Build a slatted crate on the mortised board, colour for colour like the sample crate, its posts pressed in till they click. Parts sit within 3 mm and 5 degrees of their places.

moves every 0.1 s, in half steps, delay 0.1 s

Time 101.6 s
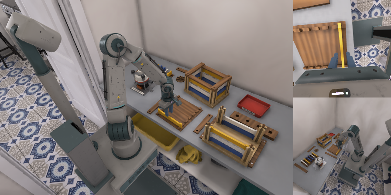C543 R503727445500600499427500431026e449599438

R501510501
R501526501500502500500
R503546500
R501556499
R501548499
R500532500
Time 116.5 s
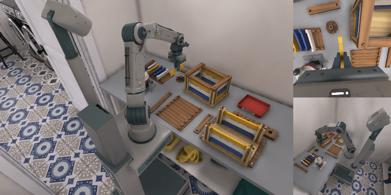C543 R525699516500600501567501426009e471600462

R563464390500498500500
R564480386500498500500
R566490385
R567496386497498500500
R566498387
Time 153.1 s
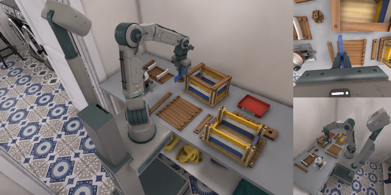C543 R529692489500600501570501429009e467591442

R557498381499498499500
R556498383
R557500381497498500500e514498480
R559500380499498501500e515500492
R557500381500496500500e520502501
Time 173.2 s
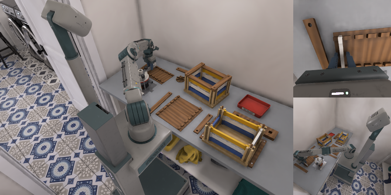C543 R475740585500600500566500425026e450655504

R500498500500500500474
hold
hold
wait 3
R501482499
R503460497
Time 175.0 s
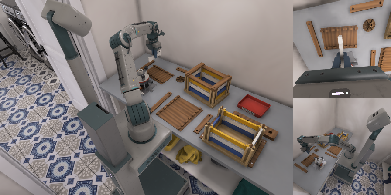C543 R489697558500600501567501426009e449617483

R562494383
R563496382497498500500
R562498383
R562498383499498499500
R562498383500496500500e526462436
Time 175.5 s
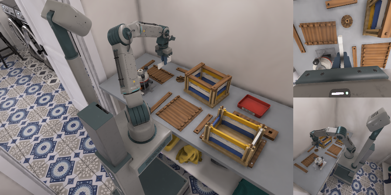C543 R505694528500600501569500427009e454602465

R563498382
R562498383
R562498383499498499500
R562498383
R562498383
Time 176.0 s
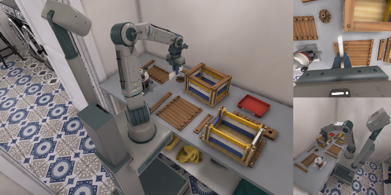C543 R522694497500600501570501429009e462593447

R562498383497498500500e525486453
R562498383e523490460
R562500383500498500500e522494467
R563498382500498500500
R560498381
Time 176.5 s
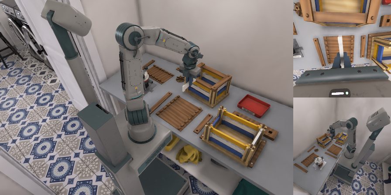C543 R538693467500600501572501430009e470589434

R562498383499498499500
R562500383
R563500384
R558500388499498501500
R555498397
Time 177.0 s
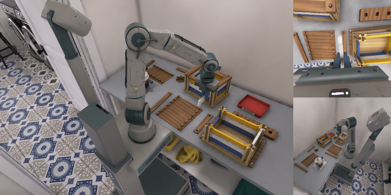C543 R554693436500600501573501431009e478590434

R540500421499498499500e544514517
R525500448
R511498477
R505498493500500500500
hold
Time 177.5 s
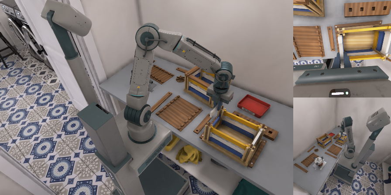C543 R563693418500600500573500432009e488593437

hold
hold
hold
R500530500504500496500
R499558499508500490500
R499566499508500490500
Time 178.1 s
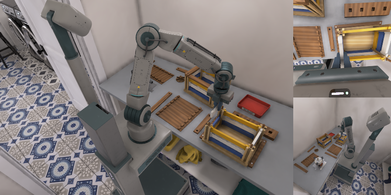C543 R563695418501600502574500432009e489594437

R500552500
R499532499
R497516497499500501500
R497516497496500504500
R500524500493500507500
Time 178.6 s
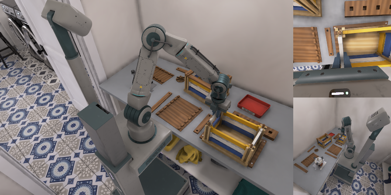C543 R563706418505600504574499432009e494595438

R501536501493500507500
R501542501494500505500
R500536500
R500526500
R500512500
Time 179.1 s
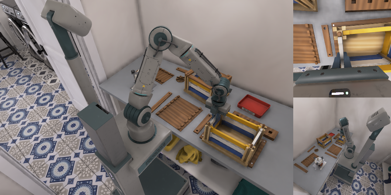C543 R563715418500600499574499432009e501600444

R500504500
Re502504509
hold
hold
hold
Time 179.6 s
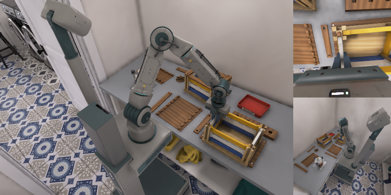C543 R563716418500600499574499432009e502601445

R500502500500500500517
R500498500
R500484500
R500460500
R496430504
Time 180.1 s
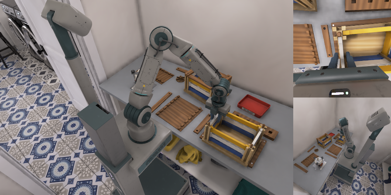C543 R563714418500600499574499432026e501600444

R488412511
R466428534e422466473
R443462556500500500528e418470472
R428498573
R425520575
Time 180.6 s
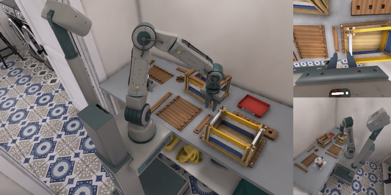C543 R555699426501600499574499432046e484592438

R427534574
R427540574
R427542574e476498503
R428542573e478502517
R429544574
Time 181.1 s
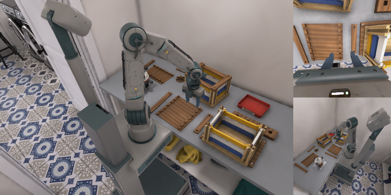C543 R535708445501600499574499432054e473589433

R428544573
R428542573
R428542573
R425542570
R424542568501500501500
